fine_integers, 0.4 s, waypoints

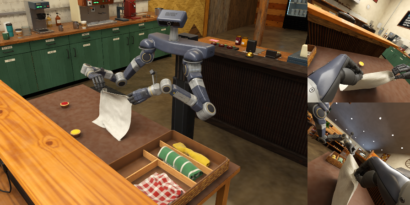R 497 -205 231, 11 68 -72, 11 71 69, 0, tips 14 48 121, 22 52 125, 3 55 125, -13 48 122, -28 50 109. L 499 73 267, 4 -88 -48, -100 -5 0, 0, tips 14 -42 124, 21 -48 125, 2 -48 126, -13 -47 121, -27 -49 109. Base. Camera 1449 1241 964, -63 -64 -44, -71 70 0
49730,-20494,23085,2253,28499,11427,0,1443,4792,12108,2204,5234,12496,309,5483,12548,-1261,4839,12152,-2775,5001,10927,49947,7273,26702,16082,-15331,9602,0,1384,-4225,12389,2052,-4829,12492,201,-4766,12581,-1276,-4690,12119,-2705,-4929,10907,0,0,0

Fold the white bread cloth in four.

45384,-20478,19872,2225,28532,11435,0,1777,6451,11232,1955,3944,11886,431,4568,12103,-1262,4926,12154,-2761,5093,10927,45569,7362,23463,16306,-15511,9369,26,1859,-6853,11142,1926,-3175,11680,457,-3892,12127,-1270,-4765,12204,-2712,-4923,10906,0,-25,-1
